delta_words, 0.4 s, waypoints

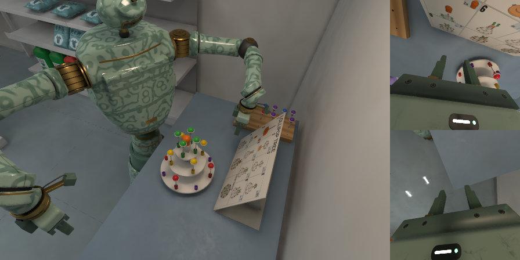R -348 588 191, 1 100 1, 86 -1 -51, 45. L 199 709 644, -11 99 1, -32 -3 -95, 41. Base. Camera 892, 1 74 67, 100 -1 0

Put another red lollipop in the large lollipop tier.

R right 0 tipaway 0 L right 83 down 32 away 114 tipaway 1 ccw 19 tipleft 1 B500500500
